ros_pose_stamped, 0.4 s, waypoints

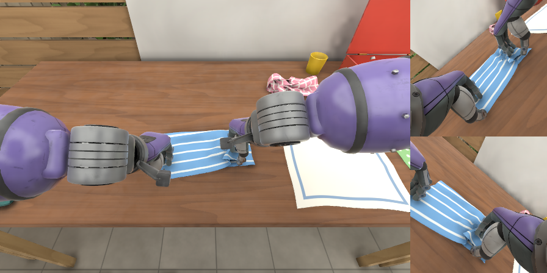R 481 -82 30, -7 -1 -100, 98 17 -7, 27, tips 15 26 125, 21 68 126, 4 68 125, -12 68 121. L 438 100 30, 0 0 -100, -98 21 0, 26, tips 15 -26 124, 21 -67 126, 4 -67 125, -13 -68 122. Base. Head 0 49. Camera 191 0 429, 66 0 -75, 0 -100 0
right_pose: {position: {x: 0.4810, y: -0.0819, z: 0.0300}, orientation: {x: -0.643, y: -0.765, z: 0.028, w: 0.023}}
right_gripper: {position: 0.0269}
right_thumb: {thumb_x: 0.0147, thumb_y: 0.0257, thumb_z: 0.1246}
right_index: {index_x: 0.0207, index_y: 0.0675, index_z: 0.1258}
right_middle: {middle_x: 0.0041, middle_y: 0.0677, middle_z: 0.1253}
right_ring: {ring_x: -0.0123, ring_y: 0.0680, ring_z: 0.1215}
left_pose: {position: {x: 0.4382, y: 0.0999, z: 0.0301}, orientation: {x: -0.629, y: 0.778, z: -0.001, w: 0.002}}
left_gripper: {position: 0.0259}
left_thumb: {thumb_x: 0.0149, thumb_y: -0.0263, thumb_z: 0.1244}
left_index: {index_x: 0.0210, index_y: -0.0674, index_z: 0.1256}
left_middle: {middle_x: 0.0042, middle_y: -0.0670, middle_z: 0.1249}
left_ring: {ring_x: -0.0125, ring_y: -0.0679, ring_z: 0.1218}
base: {forward: 0.0000, left: 0.0000, turn_left: 0.000}
head: {pan: -0.001, tilt: 0.851}

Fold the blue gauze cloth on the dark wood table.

right_pose: {position: {x: 0.4807, y: -0.0811, z: 0.0188}, orientation: {x: -0.643, y: -0.765, z: 0.028, w: 0.023}}
right_gripper: {position: 0.0270}
right_thumb: {thumb_x: 0.0147, thumb_y: 0.0254, thumb_z: 0.1245}
right_index: {index_x: 0.0207, index_y: 0.0681, index_z: 0.1254}
right_middle: {middle_x: 0.0041, middle_y: 0.0670, middle_z: 0.1249}
right_ring: {ring_x: -0.0122, ring_y: 0.0674, ring_z: 0.1214}
left_pose: {position: {x: 0.4384, y: 0.0998, z: 0.0162}, orientation: {x: -0.629, y: 0.778, z: -0.001, w: 0.002}}
left_gripper: {position: 0.0260}
left_thumb: {thumb_x: 0.0150, thumb_y: -0.0267, thumb_z: 0.1244}
left_index: {index_x: 0.0211, index_y: -0.0674, index_z: 0.1256}
left_middle: {middle_x: 0.0042, middle_y: -0.0669, middle_z: 0.1249}
base: {forward: 0.0001, left: 0.0003, turn_left: 0.000}
